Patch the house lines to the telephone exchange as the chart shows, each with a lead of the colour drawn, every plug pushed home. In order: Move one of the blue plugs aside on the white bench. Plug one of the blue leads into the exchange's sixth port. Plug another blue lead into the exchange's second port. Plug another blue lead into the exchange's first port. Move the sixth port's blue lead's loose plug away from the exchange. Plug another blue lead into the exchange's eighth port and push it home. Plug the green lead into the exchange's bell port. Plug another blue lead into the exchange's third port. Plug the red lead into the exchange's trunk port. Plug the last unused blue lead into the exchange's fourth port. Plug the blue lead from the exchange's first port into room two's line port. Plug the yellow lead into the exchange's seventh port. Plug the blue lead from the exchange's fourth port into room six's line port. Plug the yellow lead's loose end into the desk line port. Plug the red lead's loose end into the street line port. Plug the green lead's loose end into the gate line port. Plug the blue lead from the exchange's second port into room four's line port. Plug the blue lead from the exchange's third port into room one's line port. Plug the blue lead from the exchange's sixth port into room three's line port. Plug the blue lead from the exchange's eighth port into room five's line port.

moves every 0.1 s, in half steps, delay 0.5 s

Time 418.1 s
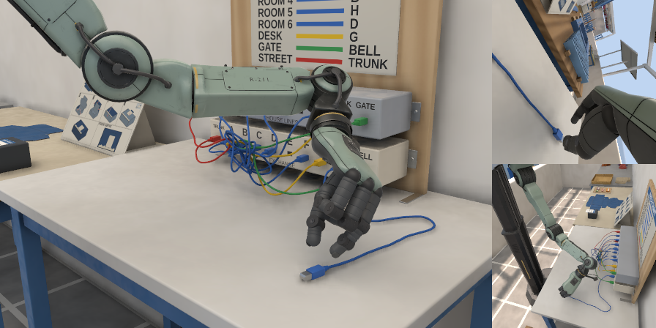C516 R528580423455582465553493416015t520532648i521581650m508553589r486548580e451518448

R492530499
R494528499
R498524500
R500514500
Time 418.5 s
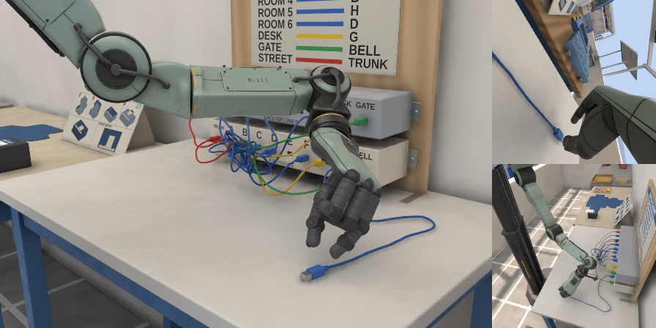C516 R527581423456582465554493416015t520532648i521581650m508553589r486548580e450519448

hold
Rt504499501
Rt505499501
Rt504502500i500496499
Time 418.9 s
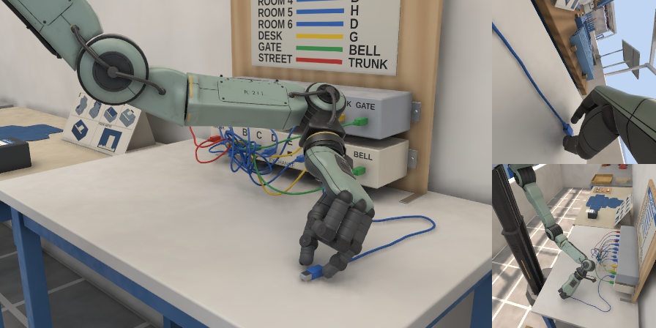C516 R525588422455583465554494416015t520532648i521581650m508553589r486548580e450519447

Rt504509499i501490498m500500497r500501497
Rt505514497i502486497m500500496r500500496
Rt505515497i502488497
Rt504511497i501491497m500500496r500500497
Ri501491497m500500496r500500497
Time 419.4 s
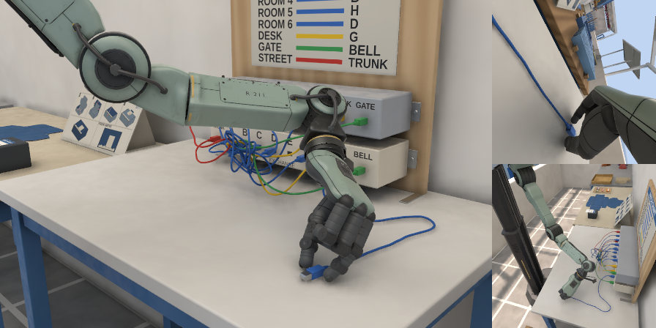C516 R525589422455583466554494416015t516533648i521581650m508553589r486548580e450519448

Rt503508498i501491498m500500496r500500497
Rm500500496r500501497
Rt503508498m500500496r500501497
R496508502500498502500
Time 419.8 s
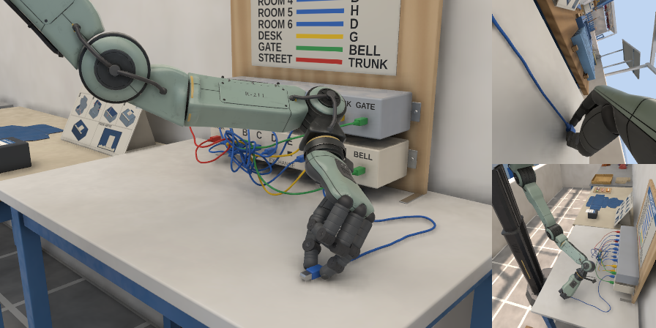C516 R525589422456583466554494416001t518542647i522571648m508553585r487548576e450519447

R496508502498488504500t502507499i501493498m500500497r500501497
R496508504497478506500t502505499i501494498m500501497
R496508504495466508500i501495499r500501498
R496508504493458507500t502503500i501495499r500502498
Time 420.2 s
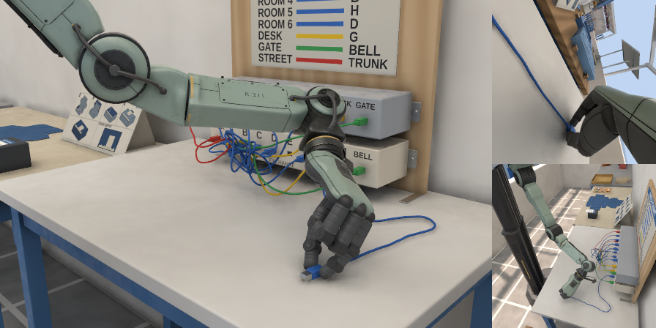C516 R525589422456583465554493416001t518542647i522571648m508553579r486549571e450519448

R493508505491454507500
R494508503491454507500
R494508501491454507500t502504499
R492508503489454505500i501494498
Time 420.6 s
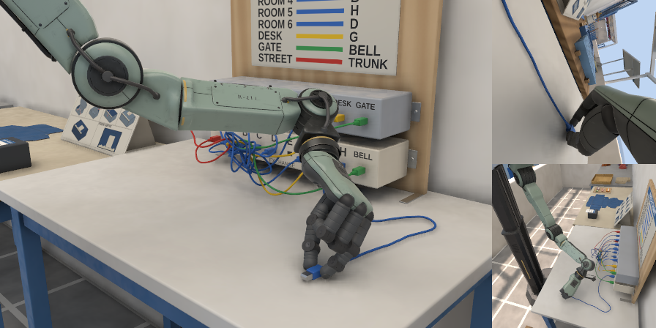C516 R525589423458581458563493423001t518542647i521571649m508554576r486550569e447521448

R492508503490454503500i501494499
R492508503490454503500t501504499
R490508501488454503500
R490508501488456501500
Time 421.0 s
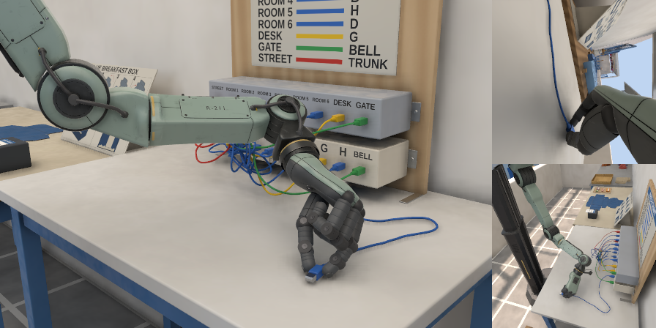C516 R525589423473575439588493453002t518542648i521572649m508554576r486552567e431530446

R492506499492464501500
R494506499494474501500
R496506500496484500500
hold
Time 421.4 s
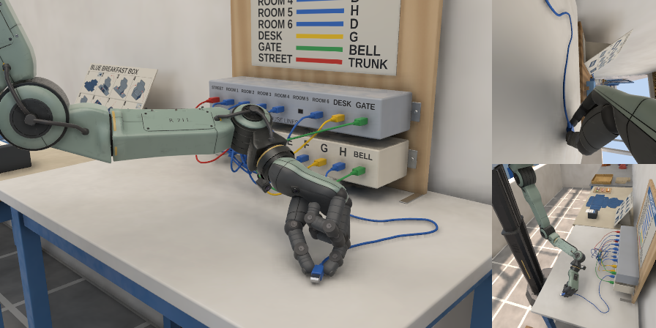C516 R525589423492569428598493482002t518542647i521572650m508554575r486552567e419535443

hold
R500482502t501506499i502491497m500500501r500499501
R500458502t501510497i502486495
R500444504502498500500t501510497i502488496
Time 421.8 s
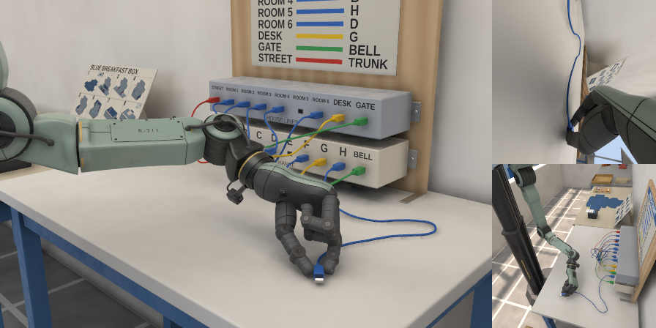C516 R524590423510564424599492507002t518542647i521572650m508554575r486552567e407538438

R497442508502494502500t501506499i501494498
R496442516502488504500t501504499i500496499
R497440528503482506500t501506499i500494498
R495430544507472511500t502508498i501492498
